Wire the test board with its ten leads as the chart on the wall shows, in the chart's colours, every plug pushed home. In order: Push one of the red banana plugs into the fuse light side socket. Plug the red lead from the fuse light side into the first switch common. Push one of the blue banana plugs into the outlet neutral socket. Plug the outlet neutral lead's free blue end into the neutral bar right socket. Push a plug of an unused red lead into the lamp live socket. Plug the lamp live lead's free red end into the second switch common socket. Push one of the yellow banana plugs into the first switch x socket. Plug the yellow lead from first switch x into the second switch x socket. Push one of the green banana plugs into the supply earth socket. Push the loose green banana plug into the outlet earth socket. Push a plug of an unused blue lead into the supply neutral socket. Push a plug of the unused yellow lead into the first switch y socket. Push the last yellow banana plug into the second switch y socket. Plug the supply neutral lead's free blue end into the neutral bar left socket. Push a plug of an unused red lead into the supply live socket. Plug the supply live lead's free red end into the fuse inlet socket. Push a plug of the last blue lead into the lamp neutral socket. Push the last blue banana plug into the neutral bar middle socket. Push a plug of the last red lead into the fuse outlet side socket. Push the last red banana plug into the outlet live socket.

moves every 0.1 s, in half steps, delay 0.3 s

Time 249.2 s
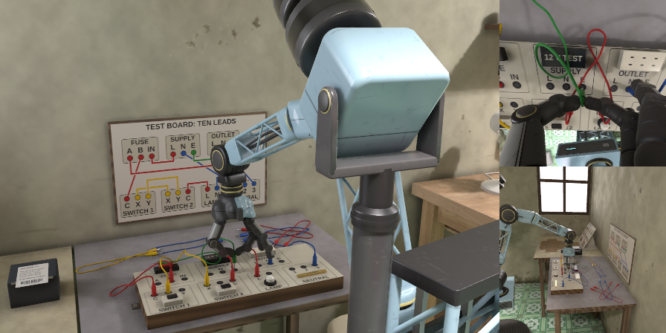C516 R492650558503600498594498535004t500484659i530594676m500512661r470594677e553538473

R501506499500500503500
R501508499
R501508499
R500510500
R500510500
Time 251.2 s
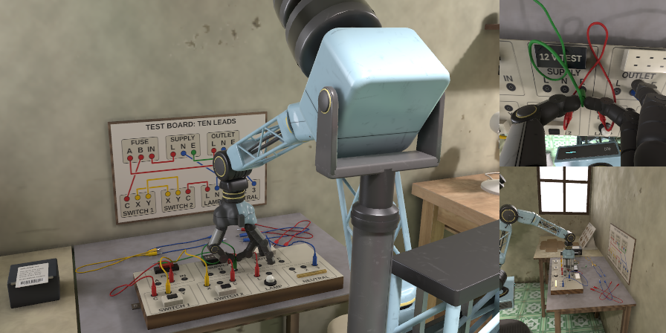C516 R492654557502600498594499535004t500485659i530594676m500512661r470595677e553538474

R501520499
hold
hold
R500504500
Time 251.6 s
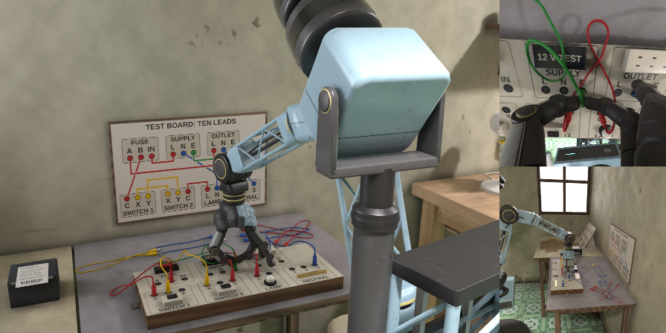C516 R492656557502600498594499535004t500485659i530594676m500512661r470595677e553538474

R500500500i500501500r500500499
R500498500t500511492i500508496m500482488r500508496
Rt500501496i500517491m500497495r500520488
Rt500494499i500525484m500508499r500522486
Rt500493499m500510499r500519487
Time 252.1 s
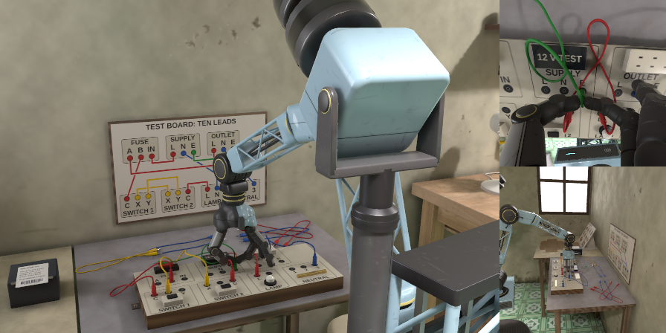C516 R492655557502600498594499535004t500484659i530596675m500512661r470596676e553538475

Rt500493501i500513490m500510501r500512491
Ri500507494m500504500r500507494
Rt500498500m500501500
hold
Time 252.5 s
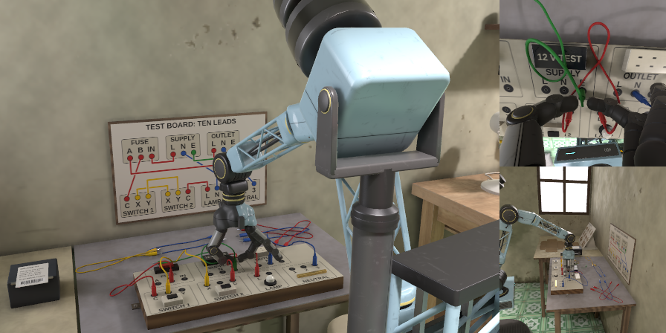C516 R492655557502600498594499535016t500480658i530619661m500519660r470620661e553538475

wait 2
R501494499t500498500m500502500
R502490496t500495500m500505500
R503482492t500491500m500508500
R504478490t500489502m500510501
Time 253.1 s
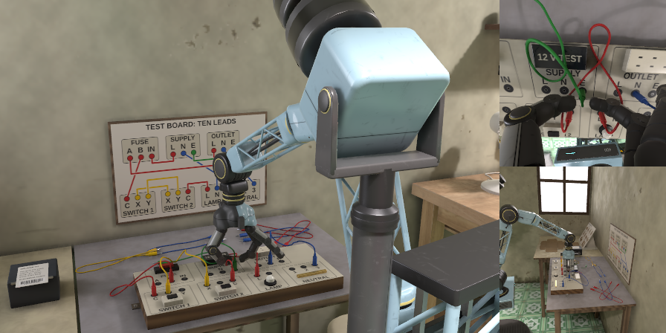C516 R492655557502600498594499535021t500477657i530624657m500521660r470624657e553538474

R506472486t500488504m500511504
R507470485t500485510m500512509
R508468482t500487508
R506466483t500495504m500499496
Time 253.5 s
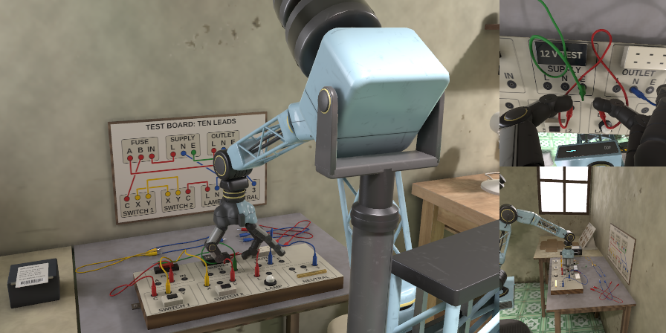C516 R493652556502600498594499535036t500470658i530624657m500528660r470624657e554537472

R503460486499498499500t500509493m500492492
R496456493499496499500t500515492m500490494
R471458511500484497500t500515493m500490498
R447464528501470499500t500508496m500490500
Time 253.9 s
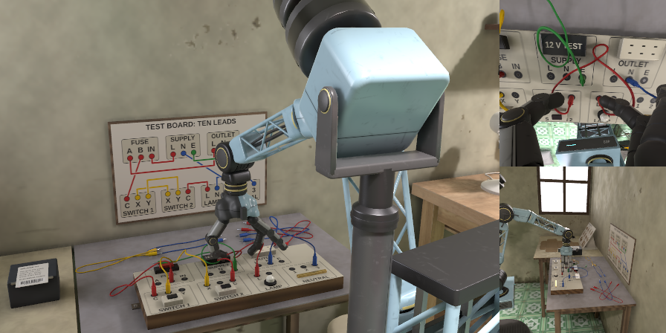C516 R494646553502600498594499535059t500456666i530624657m500538666r470624657e556536467

R424480548503452497500m500495500
R415492556504442496500t500501500m500495500e463524577
R407498558506434497500t500504501
R407502558506432497500t500503499i500500501m500496498r500500501
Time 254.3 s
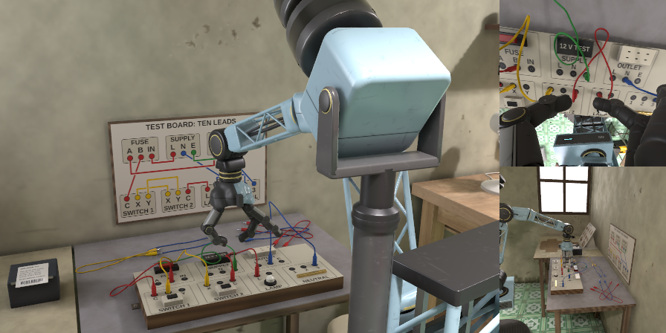C516 R489638554503600498589498545031t500471658i530624657m500525660r470624657e555536468

R405500557507430499500t500508497i500496504m500488494r500495504
R404502558507430502500t500502500i500500501m500500501r500500501
R407504558507430502500t500501500m500499500
R411512557507434502500t500500502m500506503r500503498
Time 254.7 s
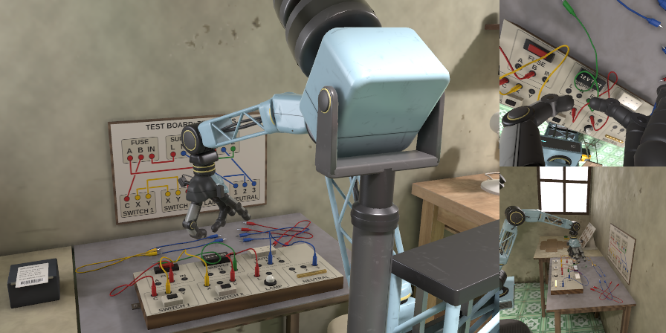C516 R472636566506600503562494578023t500474658i530625657m500521660r470625657e546542483

R415530553507444502500t500500501
R425548546506456503500i500501499m500503501
R437566538506468503500
R451576530503476503500
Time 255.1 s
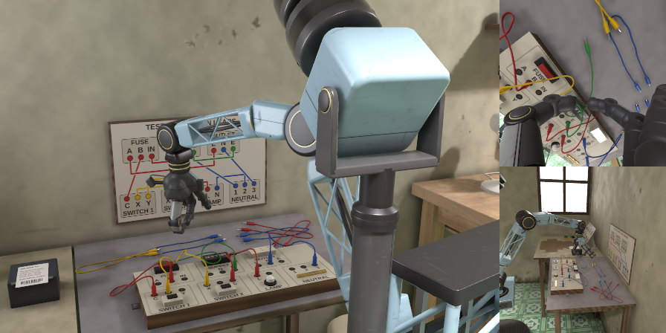C516 R453637578503600509519491598018t500477658i530624658m500518659r470625657e537550497

R471576519503486503500i500502498e484528535
R487574510e494520525
R499560501
R500548500501500501500
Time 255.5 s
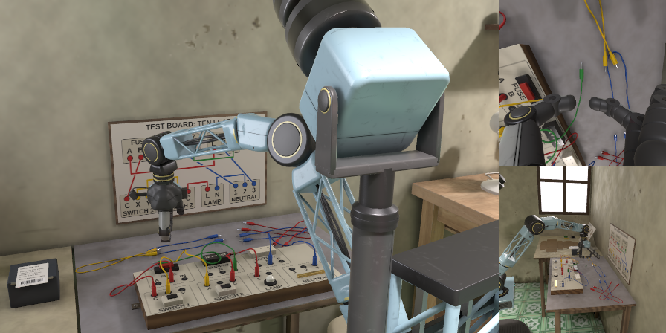C516 R440649586500599511494489599021t500477658i530623659m500521660r470625657e529559508

R501528499
R500510500i500503497
hold
hold
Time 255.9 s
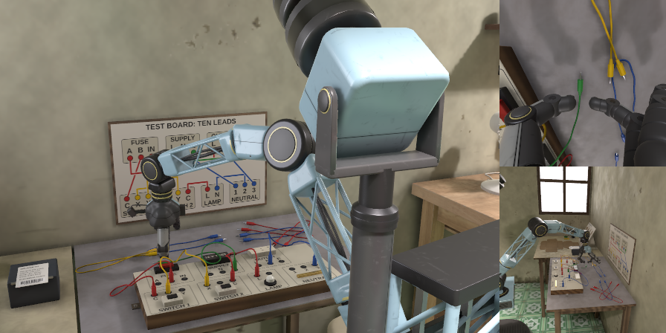C516 R438662587499599512491488599021t500477658i530623659m500521660r470625657e528563512

hold
R501514499
R501528499
R500538500
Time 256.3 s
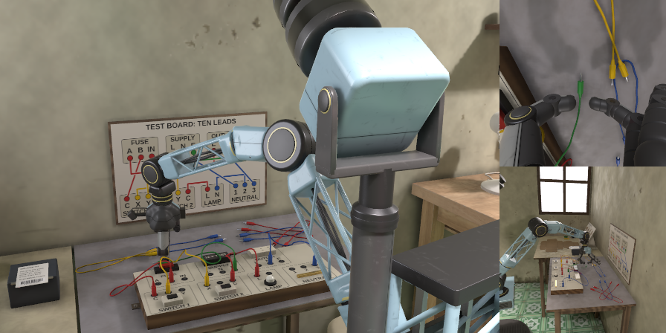C516 R438663587499599512491488599021t500477658i530622659m500521660r470625657e528562512

R500534500
R500524500
R500516500
hold
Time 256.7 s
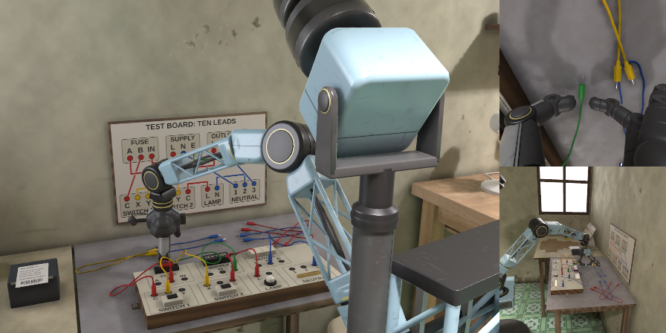C516 R438668587499599512491488599021t500477658i530622659m500521660r470625657e527563513

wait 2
R503500500
R503498500
hold
R501500501t500502500i500502498m500498500
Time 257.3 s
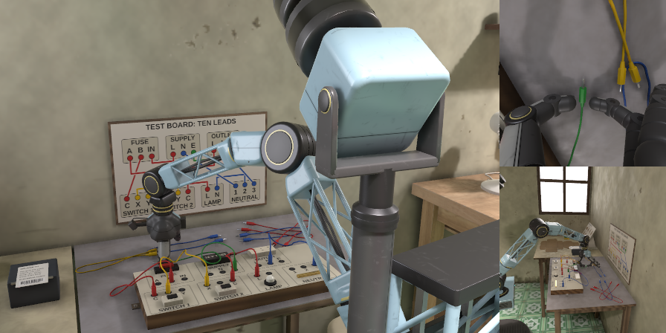C516 R438670587499599512491488599020t500477658i530622659m500521660r470625657e527564514

Rt500505500m500495500
hold
Rt500504500m500495500
Rt500504500m500495500
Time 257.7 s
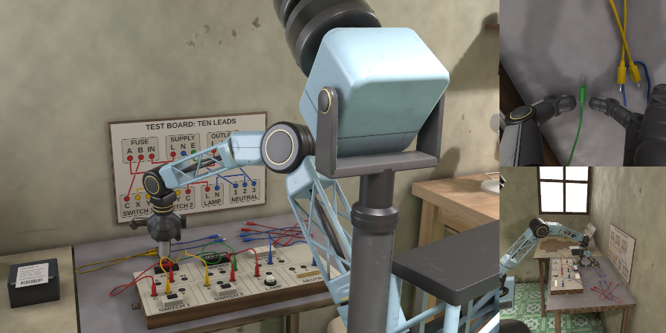C516 R439670587499599512491488599017t500479658i530622660m500519660r470625657e527564514

Rm500495500
Rt500504500m500495500
Rt500500499m500499499
Rt500501498i500501499m500496497r500498502
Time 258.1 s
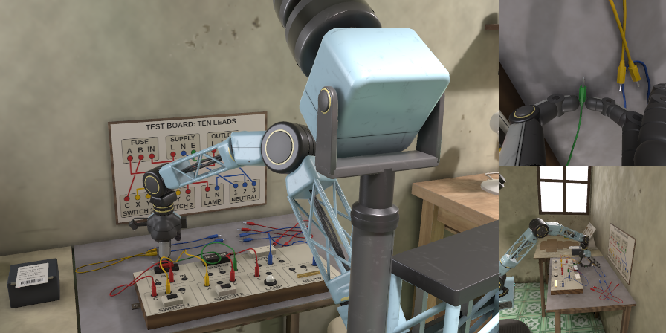C516 R439670587499599512491488599008t500483658i530621660m500513660r470625657e527564514

Rt500502498i500497503m500495497r500493506
Ri500494505r500491508
Rt500503499i500494505r500492507
Ri500494504r500492506
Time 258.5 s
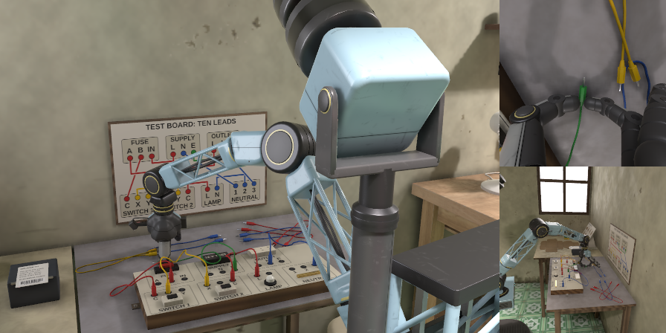C516 R439670587499599512491488599005t500483658i530620661m500512660r470624658e527564514

Ri500496503r500495504
Ri500497502m500495498
Ri500495503r500500499
Rt500505498i500498501m500492496r500501499
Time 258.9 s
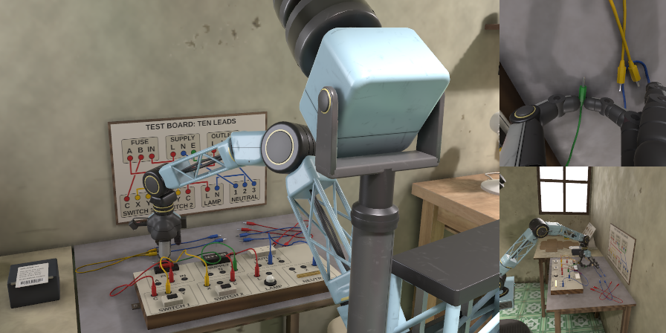C516 R439670587499599512491488599005t500484658i530613667m500512660r470612668e527564514

Rt500506497i500497501m500490495
R500496500t500507496i500496502m500489494
R500490500i500495503m500488493
R500476500500498500500t500508496i500493504m500487493r500503498
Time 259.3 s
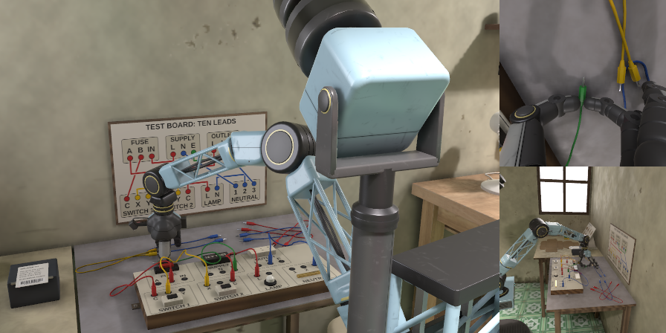C516 R439670587499599512491488599004t500484658i530609669m500512660r470608670e527564514

R499460499i500494503
R499444496500492497500t500509495i500495502m500486492r500502498
R496436493502480493500i500496502r500501499
R493442487503466486500i500496502m500485491
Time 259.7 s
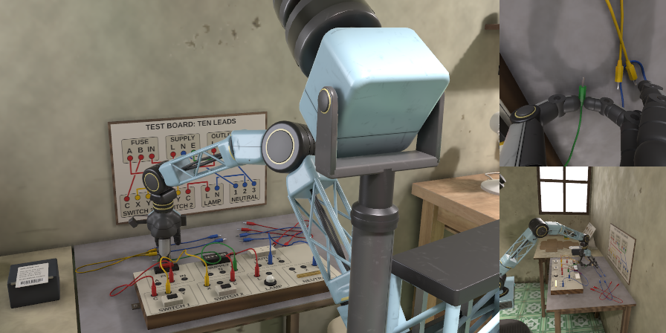C516 R439667587499599512490488599004t500484658i530602673m500511660r470608671e527563513

R491458484505454482500
R491478481508448479500e490500496
R492490483510444479500i500498501r500503498
R492496483512444480500
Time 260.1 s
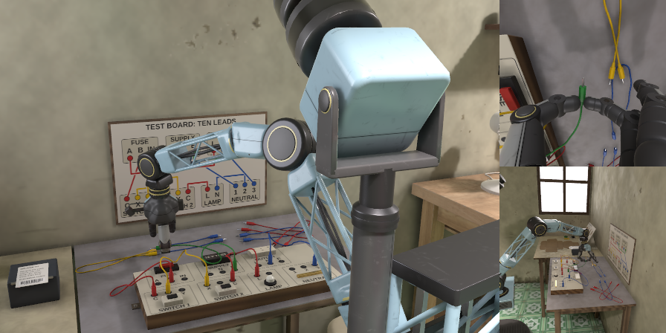C516 R438656586503599514474488596004t500484658i530597675m500511660r470605672e527561510

R491500481513444482500
R491500481515446483500
R492500483517446483500
R492498483519444488500
